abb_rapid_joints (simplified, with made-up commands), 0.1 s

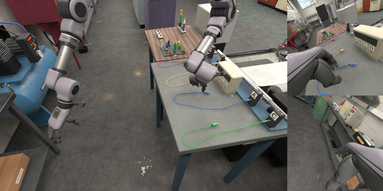R joints 47 -4 2 161 13 -160, 612 -100 103, 0 0 -100, 100 0 0, 96, tips 15 -12 123, 26 105 124, 5 106 125, -16 106 122, -40 102 103. L joints -36 11 106 27 -105 -131, 19 311 117, -17 18 -97, 74 68 0, 27, tips 15 -26 125, 22 -68 126, 5 -68 125, -11 -40 66, -27 -38 60. Torso joints 805. Base. Camera 707 436 702, -56 -44 -70, -57 82 -6
T_ROB_R: MoveAbsJ [46.9,-4.3,2.3,160.8,12.9,-160.5], v10, fine, tool0;
T_ROB_R: g_MoveTo 96.0;
T_ROB_R: Set_thumb [15.0,-12.0,123.1];
T_ROB_R: Set_index [25.9,105.4,124.4];
T_ROB_R: Set_middle [5.0,106.3,125.3];
T_ROB_R: Set_ring [-16.1,106.2,121.7];
T_ROB_R: Set_little [-39.7,102.0,103.2];
T_ROB_L: MoveAbsJ [-36.5,10.5,106.1,26.7,-104.7,-130.6], v10, fine, tool0;
T_ROB_L: g_MoveTo 27.2;
T_ROB_L: Set_thumb [15.2,-25.6,124.6];
T_ROB_L: Set_index [22.3,-67.7,125.8];
T_ROB_L: Set_middle [5.0,-67.9,124.9];
T_ROB_L: Set_ring [-11.3,-40.0,66.0];
T_ROB_L: Set_little [-27.0,-37.6,59.9];
Set_torso [805.0];
Set_base [0.0,0.0,0.0];

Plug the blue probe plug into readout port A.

T_ROB_R: MoveAbsJ [47.0,-4.3,2.1,160.7,12.9,-160.4], v10, fine, tool0;
T_ROB_L: MoveAbsJ [-36.8,9.7,104.8,25.0,-103.7,-132.9], v80, fine, tool0;
T_ROB_L: g_MoveTo 26.7;
T_ROB_L: Set_thumb [15.2,-26.4,124.2];
T_ROB_L: Set_index [22.4,-67.6,125.8];
T_ROB_L: Set_middle [5.0,-67.7,125.4];
T_ROB_L: Set_ring [-11.2,-40.1,66.2];
T_ROB_L: Set_little [-27.0,-37.6,60.0];
